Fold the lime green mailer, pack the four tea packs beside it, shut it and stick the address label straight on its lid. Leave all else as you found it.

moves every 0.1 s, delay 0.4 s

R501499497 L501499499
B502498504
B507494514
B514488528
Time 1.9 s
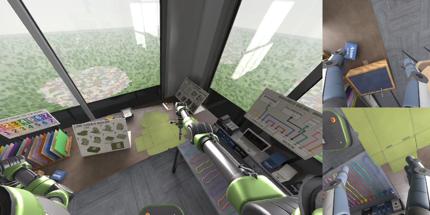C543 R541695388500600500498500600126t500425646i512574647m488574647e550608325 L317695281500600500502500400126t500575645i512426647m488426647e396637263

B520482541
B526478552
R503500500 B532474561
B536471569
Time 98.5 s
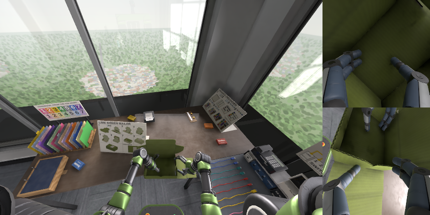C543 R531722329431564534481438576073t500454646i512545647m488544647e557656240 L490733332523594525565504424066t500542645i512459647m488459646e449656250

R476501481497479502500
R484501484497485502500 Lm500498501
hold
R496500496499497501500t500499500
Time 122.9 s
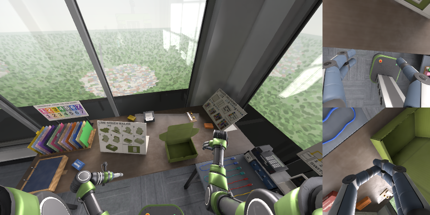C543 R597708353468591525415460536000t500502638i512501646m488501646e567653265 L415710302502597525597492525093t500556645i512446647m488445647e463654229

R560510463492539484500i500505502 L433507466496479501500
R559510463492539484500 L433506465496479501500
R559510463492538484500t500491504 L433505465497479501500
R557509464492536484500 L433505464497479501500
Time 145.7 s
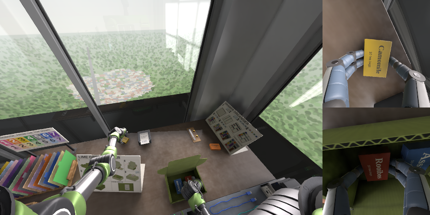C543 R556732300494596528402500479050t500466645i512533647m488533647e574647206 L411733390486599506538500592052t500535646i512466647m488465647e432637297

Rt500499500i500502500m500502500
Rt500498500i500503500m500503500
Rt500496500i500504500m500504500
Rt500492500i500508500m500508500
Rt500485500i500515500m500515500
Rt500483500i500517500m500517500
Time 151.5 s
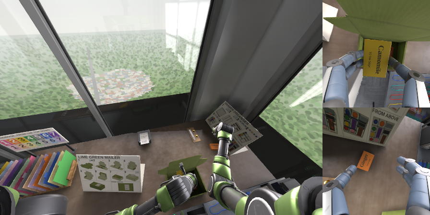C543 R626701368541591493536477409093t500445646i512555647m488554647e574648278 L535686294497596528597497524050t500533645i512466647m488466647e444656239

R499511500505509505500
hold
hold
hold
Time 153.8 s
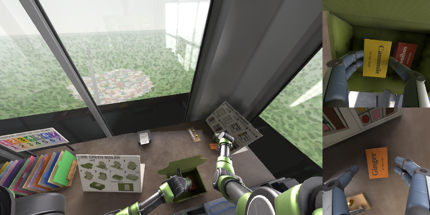C543 R628728372515599499499500400079t500452646i512549647m488547647e579645283 L536724295496599515597501524050t500533645i512466647m488466647e446656241

Rt500505500i500495500m500495500
Rt500505500m500495500
Rt500505500i500495500m500495500
Rt500505500i500495500m500495500
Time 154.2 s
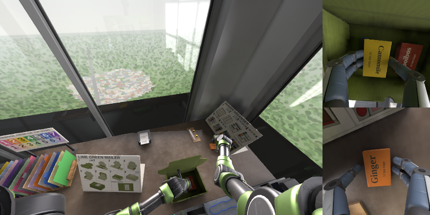C543 R629734372516599500498500400068t500458646i512544647m488542647e581643286 L536726295496599515597500524050t500533645i512466647m488466647e447656241

Rt500505500i500495500m500495500
Rt500505500i500495500m500495500
Rt500505500i500495500m500495500
Rt500500499i500500499m500495500
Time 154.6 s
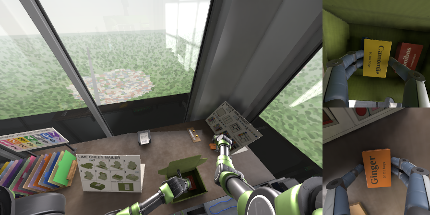C543 R629734372516599499499500400057t500465646i512539647m488540647e581643286 L536726295496599515597501524050t500533645i512466647m488466647e447656241

Rm500495500
Rt500502499i500498499m500499500
R498494499t500507499i500495500m500497500 Lt500496499i500504499m500504499
R498483500500498500500t500510499i500493500m500495500 Lt500499500i500501500m500501500
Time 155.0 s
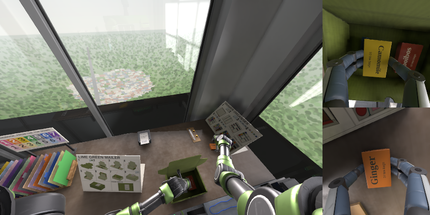C543 R629734372515599499499499400053t500468646i512537647m488538646e581643286 L536726295496599515597501524050t500533645i512466647m488466647e447656241

R496471502500494499500t500510498i500492499m500493499 Lt500501500i500498500m500498500
R491463507500487499500i500491499 Lt500503500i500497500m500497500
R484460515500481498500 L499488498t500504500i500496500m500496500
R476460523499478498500 L499467498t500507500i500494500m500494500
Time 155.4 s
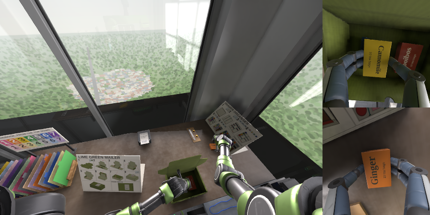C543 R629733372515599499499500400051t500469645i512537647m488537647e581643285 L536726295496599515597501524051t500534645i512466646m488466646e447656241

R471460529499476498500 L499449498501503500500i500496500m500496500
R468460533499476498500 L499441496503508500500
R466460534500476497500 L492446491504516501500
R466459534500476496500 L483456484503527501500
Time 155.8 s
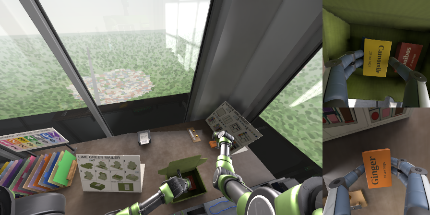C543 R625721376517598502516499401050t500470645i512536647m488537646e578645284 L536723295496599515597500524060t500538645i512462647m488461647e446656241

R471466527500480497500 L471467479500535501500
R480477517500487498500 L462474476499539501500
L456478476498541501500
L454479476497541500500
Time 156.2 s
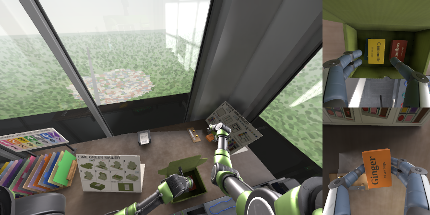C543 R615709387520598506541497409050t500470645i512536647m488537646e577642289 L534706293498598518600500509065t500542645i512460647m488459647e442656238

L461483480497535499500
L475489486498523499500
hold
hold
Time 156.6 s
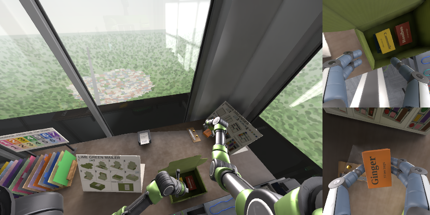C543 R610703392521598508551496414050t500470645i512536647m488537646e576641291 L522698286505599516594501466065t500542645i512460646m488459647e434655231

L498500499
hold
hold
R499494499e500494502 L499495499e501495501
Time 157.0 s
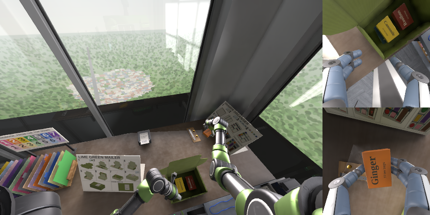C543 R610703392520598508551496414050t500470645i512536647m488537646e576641292 L516695282509599513585499448065t500542645i512460646m488459647e432654228

R499486499e500486502 L499486499e501487501
R499476499e500478502 L499477499e501479501
R499469499e500473501 L499470499e501474501
R499466499e500471501 L499468499e501472501
R500469499e500470501 L499470499e501472501
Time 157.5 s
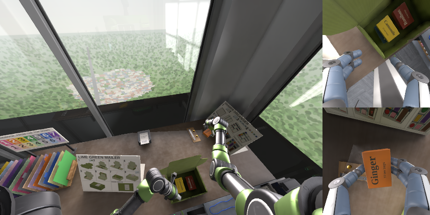C543 R610703392520598508551496414050t500470645i512536647m488537646e576640292 L516695282508599513585500448065t500542645i512460646m488459647e432654228

R500476499e501472502 L499477499e500473500
hold
hold
hold
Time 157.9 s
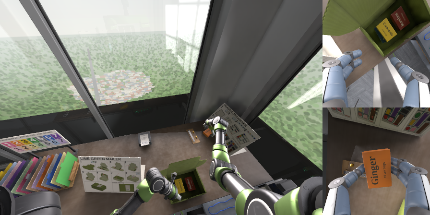C543 R610702392520598508551496414050t500470645i512536647m488537646e576640292 L515694282508599513585500448065t500542645i512460646m488459647e432653228

hold
hold
B496499501
B486495504
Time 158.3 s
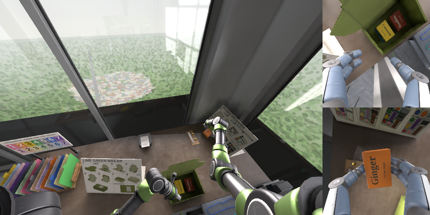C543 R610704392520598508551496414050t500470645i512536647m488537646e576641292 L515696282508599513585500448065t500542645i512460646m488459647e432654228

B472490509
B460486513
B450483515
L502498494 B444480517
B441479518
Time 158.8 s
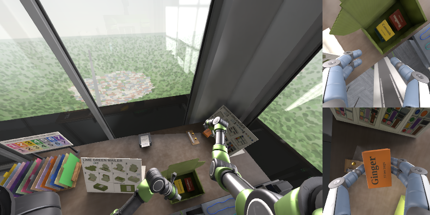C544 R611704390521598508551496414050t500470645i512536647m488537646e578641287 L516696281509599513585499448065t500542645i512460646m488459647e433654222

B442479518
R499501503 B446480517
B452483515
B462487512
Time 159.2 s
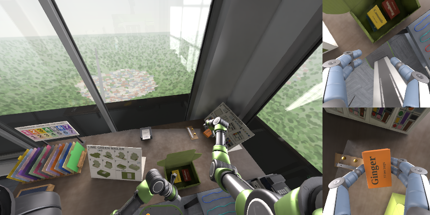C543 R611703391520598508551497414050t500470645i512536647m488537646e577641289 L516695282508599513585500448065t500542645i512460646m488459647e433654224

B473491508
B486495504
hold
hold
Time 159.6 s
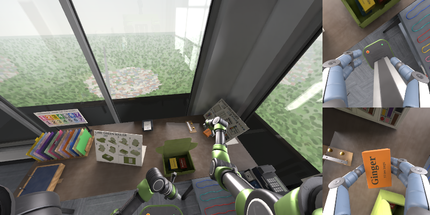C543 R610703393520598508551497414050t500470645i512536647m488537646e576641292 L515695283508599513585500448065t500542645i512460646m488459647e432654227

Rt500507499m500493499
hold
hold
hold
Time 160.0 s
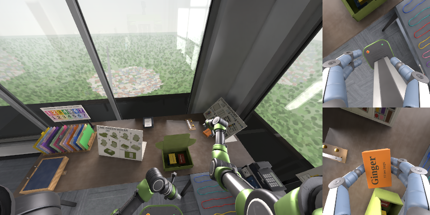C543 R610703393520598508551497414050t500470645i512536647m488537646e576641294 L515695283508599514585500448065t500542645i512460646m488459647e431654229

hold
hold
hold
hold
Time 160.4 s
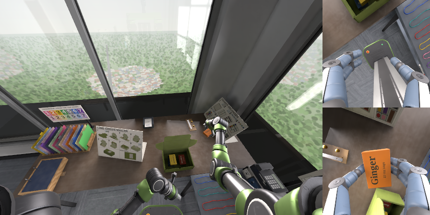C543 R610703391520598508551496414050t500469645i512536647m488537646e576641291 L516695282508599513585500448065t500542645i512460646m488459647e432654227

hold
hold
hold
R496501486500496500500 L495501509506511501500
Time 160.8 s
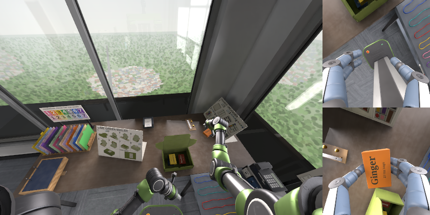C543 R610703392520598508551496414050t500469645i512536647m488537646e576641292 L516696283508599513585500448065t500542645i512460646m488459647e432654228

R492505473501491501500 L491503521512523503500
R487509455501485501500 L488504530516532504500
R482512443501481502500 L487504533518535504500
R475513435501478501500 L487504534518536504500
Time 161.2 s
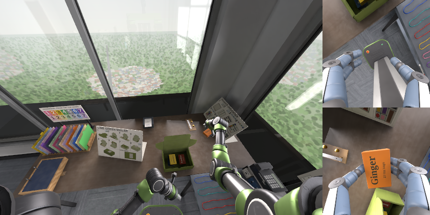C543 R610703392520598508551496414050t500469645i512536647m488537646e576641291 L515695282508599513585500448065t500542645i512460646m488459647e432654228

R469514434501477501500 L486504534518537505500
R460514438501476501500 L486504534518537505500
R453515445501475502500 L486503535518537505500
R444515455501475502500 L486504536518537505500
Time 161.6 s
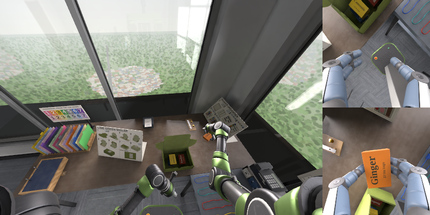C543 R605707375517598513567498426050t500469645i512536647m488537646e572649276 L512697293513595529560516421065t500542645i512460646m488459647e436655229

R438514463501475501500 L486503536518537505500
R433513471501476501500 L486502536517537505500
R430512477501477500500 L486502536517538506500
R429512482500478500500 L485501536516538506500
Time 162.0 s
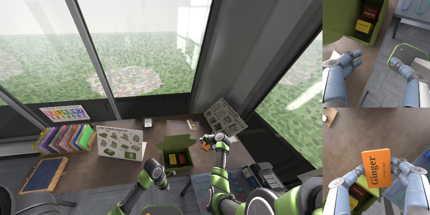C543 R594711359513598518582500443050t500469645i512536647m488537646e564655259 L508698304521590539528533410065t500542645i512460646m488459647e439656232

R429513486500477500500 L486501536516538507500
R435514489499476500500 L485499536515538507500
R443515493498475501500 L486499537514538507500
R457515496495475501500 L486498537514538508500
